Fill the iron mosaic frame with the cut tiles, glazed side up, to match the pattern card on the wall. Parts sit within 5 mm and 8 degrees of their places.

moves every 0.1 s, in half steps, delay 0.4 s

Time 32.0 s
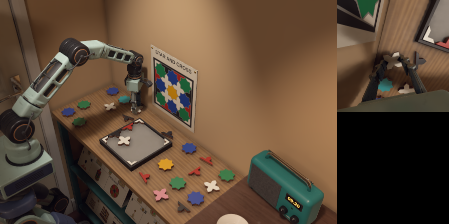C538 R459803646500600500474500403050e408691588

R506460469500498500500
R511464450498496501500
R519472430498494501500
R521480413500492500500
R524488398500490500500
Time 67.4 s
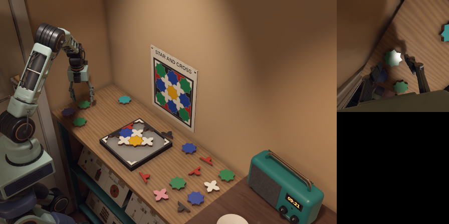C538 R390798655501600500600499503077e388673584

R502504499
hold
hold
R500500500500500500478
hold
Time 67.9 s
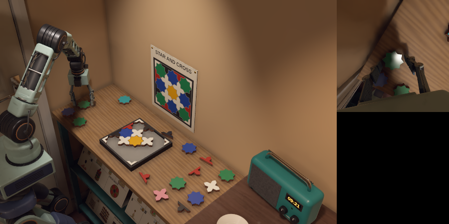C538 R390803655501600500600499503077e389675587

hold
hold
R500498500
R500488500
R500474500e504492486
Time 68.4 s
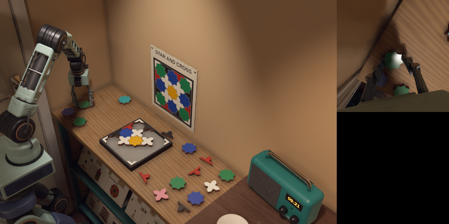C538 R390803655501600500600499503065e389675587

R500462500500498500500e504488482
R500458500498494501500e497486481
R500460500498488501500
R500464500500480500500
R500472500500482500500
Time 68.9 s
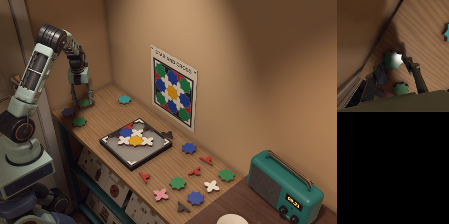C538 R390798655501600500600499503065e389674584

R500478500500488500500
R500482500
R498482501
R498488501
hold
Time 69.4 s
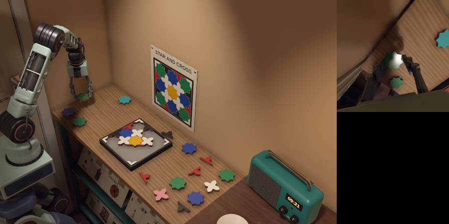C538 R390789655500600500599500517065e388671580

hold
hold
B500498500
B500494500
B500490500
B500486500
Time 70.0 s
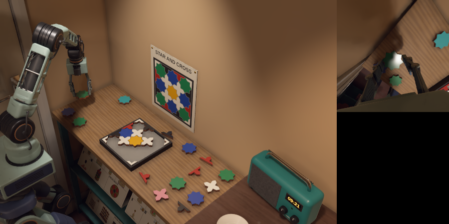C538 R390786655500600500598500517065e388670579

B500482500
B499479500
B499476500
B500473500
B500470500
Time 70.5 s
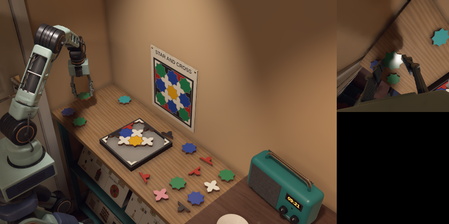C538 R394787650500600500598500517065e392670574

B500468500
B499466500
B499464500
B499463500
B500463500
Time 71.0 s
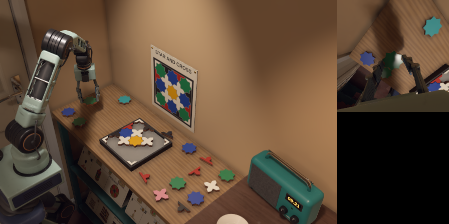C538 R403787640500600500598500517065e399670566

B500462500
B500463500
B499463500
B499464500
B500465500
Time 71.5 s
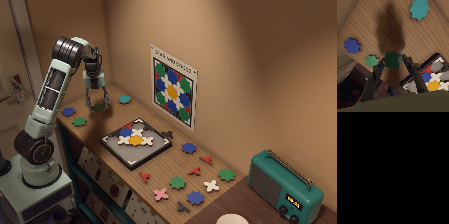C538 R418787623500600500598500517065e415670547

B500468500
B500470500
B499473500
B499475500
B500478500
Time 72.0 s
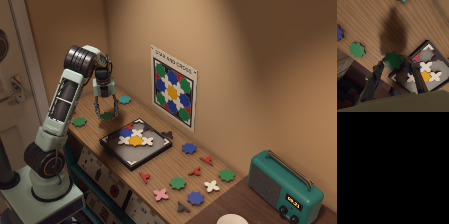C538 R429786609500600500598500517065e426670535

B500482500
B500486500
B500489500
B500493500
hold
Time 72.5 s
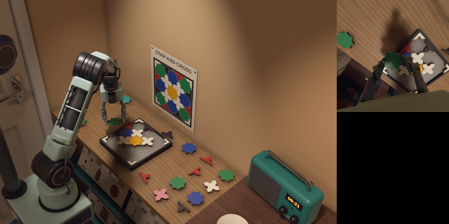C538 R438786599500600500598500517065e435670524

hold
hold
hold
hold
R505500502
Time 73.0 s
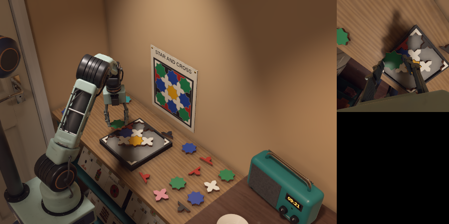C538 R441786596500600500598500517065e438670520

R513502507500498500500
R526506513500494500500
R538508520500492500500
R556510526500488500500
R567510534502486499500
R567514534502486499500
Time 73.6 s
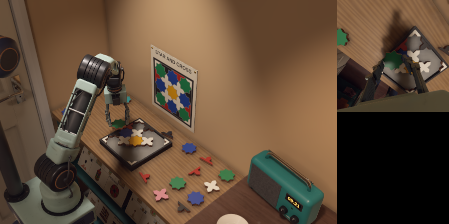C538 R443787597500600500598500519065e439670521

R559516529502488499500
R544518522
R528516514502496499500
R514512508
R506508503
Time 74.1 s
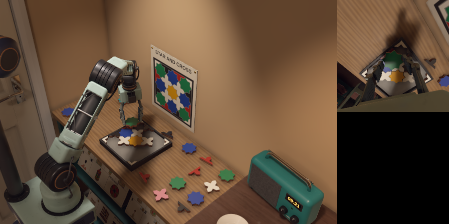C538 R458790605500600500595500530065e447679526

hold
hold
hold
R497502499
R495506498498498501500
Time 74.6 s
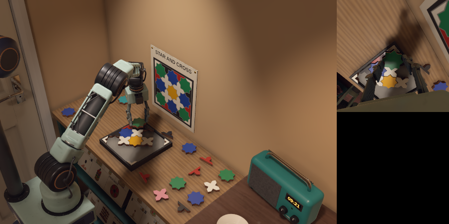C538 R464794608500600500594500533065e451684529

R497510499
R498514501
R500514500
R500512500
hold
R499504498
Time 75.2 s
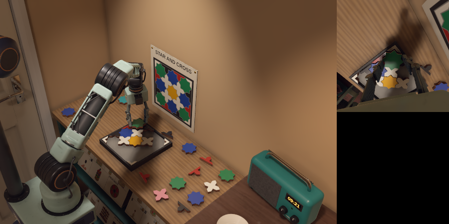C538 R464796608500600500594500534065e451685530

hold
hold
hold
R500500500500500500510
R500500500500500500506
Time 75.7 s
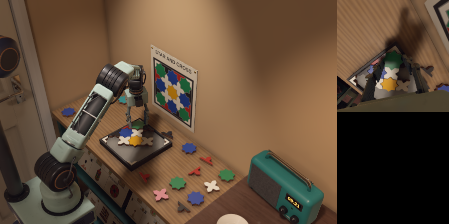C538 R463798607500600500594500534065e452686530

hold
hold
R504492498
R507480492
R518470479
R531464465
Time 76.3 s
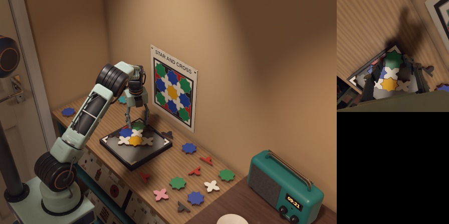C538 R463798607500600500594500534071e452686530

R545470448500502500500
R561486432
R576498417500502500497
R583500406e527484437
R587500402500502500500e526486435
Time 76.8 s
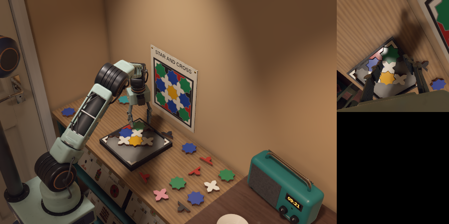C538 R469791602500600500594500533071e452680523

R587500402498504501500e522490440
R586500403e521494443
R586500403499502498500e520496445
R589500401499502498500
R588500399497504499500
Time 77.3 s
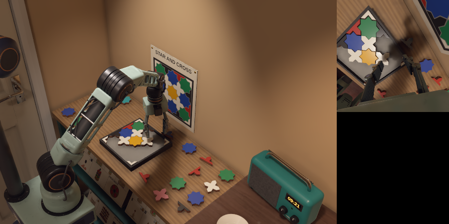C538 R488790580500600501595500532068e457676509

R587502402498504501497
R589500401
R587502402499502498500
R581506407499504498500
R576510415
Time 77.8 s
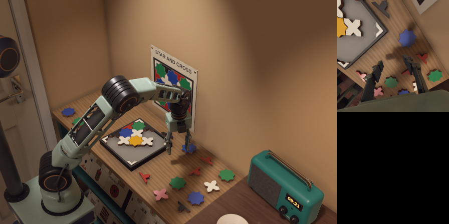C538 R512790553500600500596500529068e463675494

R565516428
R550518445
R535518460499502498500
R520514478
R509510491
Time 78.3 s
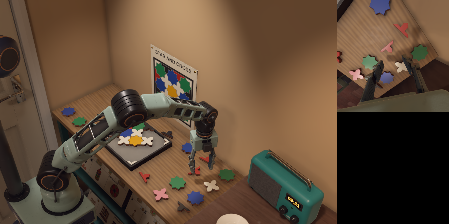C538 R537792525500600500596500527065e472682481

R504506498
hold
hold
R500500500
hold
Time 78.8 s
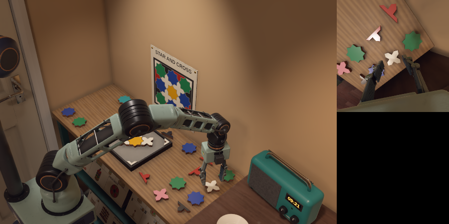C538 R544796517500600500597500526065e475685479

R499506498
R499518498
R499528498e510514492
R499530498
R500524500
R498516501
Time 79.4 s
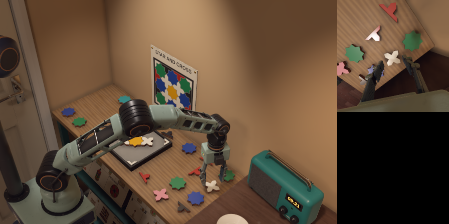C538 R544797517500600500597500526065e475685479

R498508501
R500502500
R500502500500500500476
hold
R500500500
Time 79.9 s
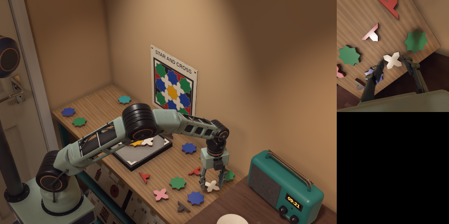C538 R544803517500600499597500526065e477688478

hold
hold
hold
R500492500
R500480500
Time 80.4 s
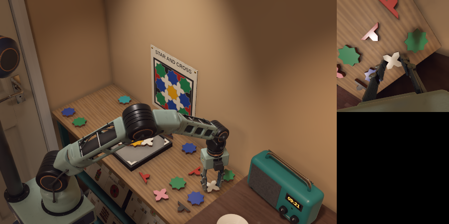C538 R544803517500600499597500526050e477689478

R496468502
R491460505
R479458512500502500500
R464462522500504500500
R446470534500506500500
R428478547499508503500
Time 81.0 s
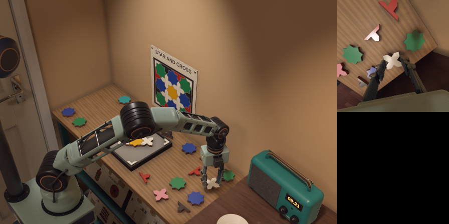C538 R543798517500600500597500526050e476687478

R412486555499510503500
R403494560501510502500
R400500562500512500500
R397500566500512500500
R399500565501512502500
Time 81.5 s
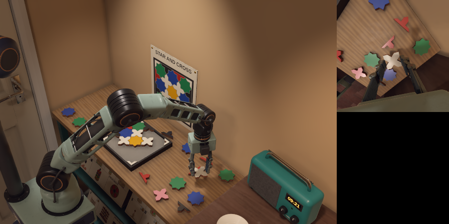C538 R529790526501600500598500520050e467677481

R398500563501512502500
R400500562501510502500
R399500565501510502500
R402500563499512503500
R401502561499512503500e477494529
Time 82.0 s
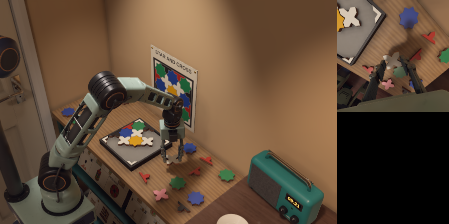C538 R501790544501600500600499509050e454667489

R414506554501508502500
R425512546503508501500
R441516537501506502500
R461518524
R478516514501502502500
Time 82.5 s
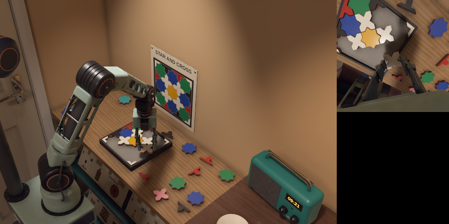C538 R472790562501600499600499498050e443664500

R490510508
R497506504
hold
R500500500
hold
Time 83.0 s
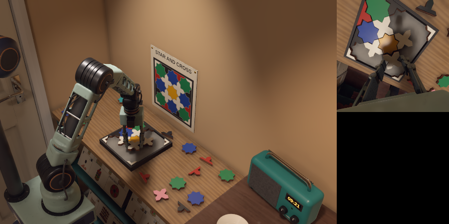C538 R462794568500600500600500494050e442665505

hold
R500504500
R499508498500498500500
R499512498
R500514500
R500516500
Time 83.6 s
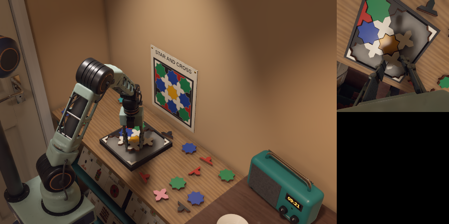C538 R461795568500600500600500494050e443665506

R500514500
R502510499
hold
hold
R500500500
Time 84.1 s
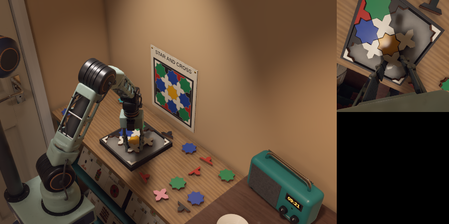C538 R461798568500600500600500495050e444666507

hold
hold
R500500500500500500510
R500500500500500500507
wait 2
R500494500
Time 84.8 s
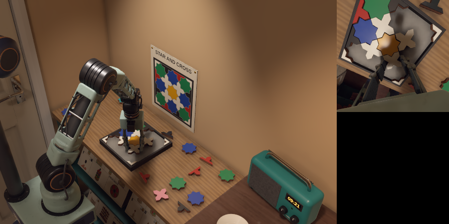C538 R462799568500600500600500495050e445667508

R500482500
R502468499
R508460498500502500500
R523464496502506499496
R543478495502510499500
R564490492503514501494
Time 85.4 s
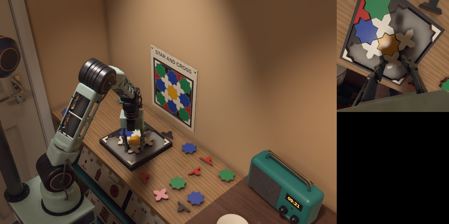C538 R462797568500600500600500495057e443665506

R583498489503518501500
R599500484504522500497
R612500484506526499500
R617500484505528497496
R620498482507530496500
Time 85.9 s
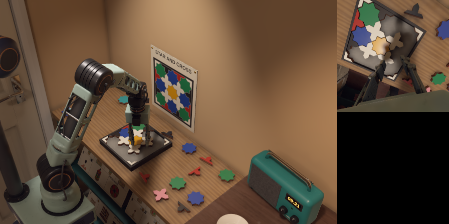C538 R471790567500600501599500488050e443664502

R618500483507528496497
R620502482507528496500
R617506484505528497496e550538495
R614508483504528495500e550542495
R604510486504524495497
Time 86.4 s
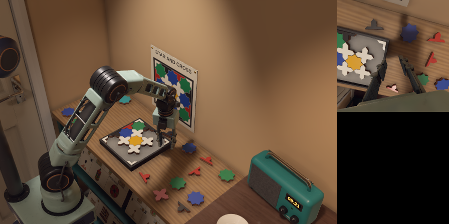C538 R501790563502600506593500464043e454670500

R587514489504518495500
R566518491504514495500
R545518494503510496500
R526514497
R513510499
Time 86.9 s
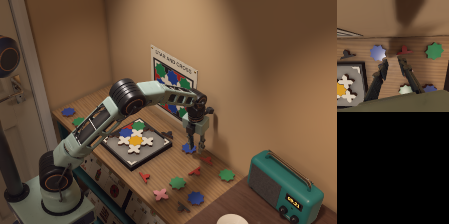C538 R535792558506599510580501441034e470684500

R504506500
hold
R500500500
hold
hold
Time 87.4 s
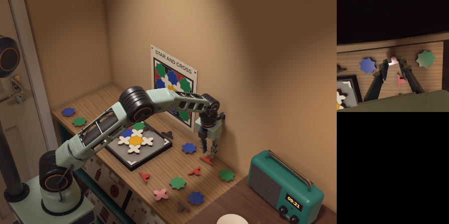C538 R543796557508599510577500436034e474689500

R500512500
R500524500
R501528502
R501526502
R500520500
R500512500
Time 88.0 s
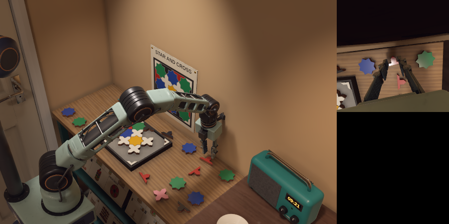C538 R544797557509599510577500436034e474689500

hold
R500502500500500500477
hold
hold
hold
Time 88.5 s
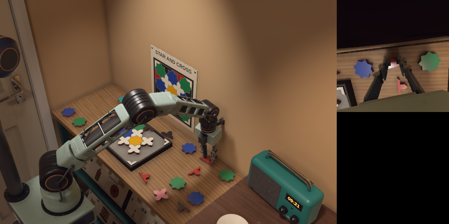C538 R544803557509599510577500436034e476692501

R500498500
R500488500
R498474501
R493462499500498500500
R484458500500494500500
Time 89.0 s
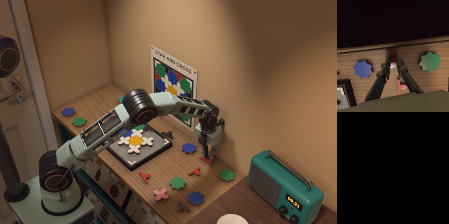C538 R544804557509599510577500436019e476692501

R464460501500482500500
R445464503500470500500
R421472502498456501500
R401480502498442501500
R387490503498434501500
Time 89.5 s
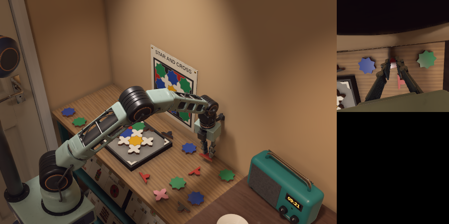C538 R542796557509599511578500438019e473687500

R378498503498430501500
R375502505498426501500
R374502503499426503500
R378502503499428503500
R383504503499432503500e480486484
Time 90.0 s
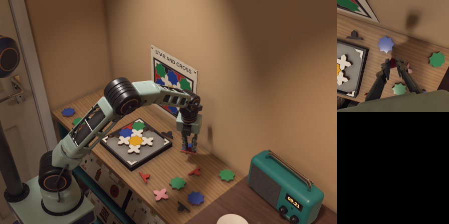C538 R516789557503599514599499485019e461673492

R397510504499444503500e488492491
R417516502499456503500e495496498
R440518503499470503500e500500504
R462518502500482500500e503502505
R480514502500492500500
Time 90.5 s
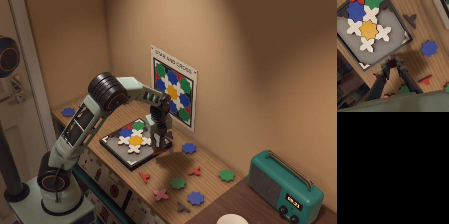C538 R485790558495599513589499545019e454667488

R491508500
hold
R500502500
hold
R500500500
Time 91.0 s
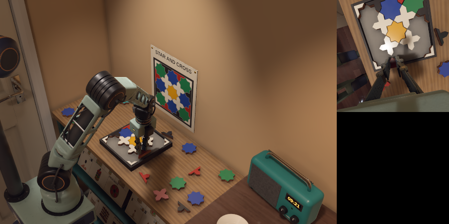C538 R470794559491599510575500566019e453667488

hold
R501504502
R501510502
R501514502
R498516501
R500516500
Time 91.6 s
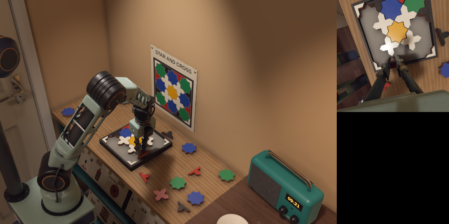C538 R470794559491599510575500566019e453667489

R500516500
R500510500
R500506500
hold
hold
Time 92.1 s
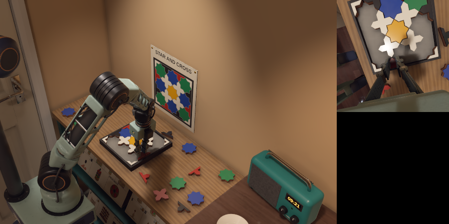C538 R470799559491599510575500566019e456669491

R500502500500500500510
R500498500500500500507
R500486500
R500474500
R505464497
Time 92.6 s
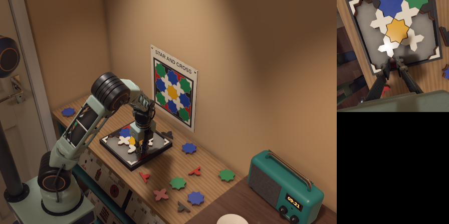C538 R470799559491599510575500566019e456669491

R515460494
R530470488499500498500
R545484482497500499500
R566494475496500497503
R583500468495500496500
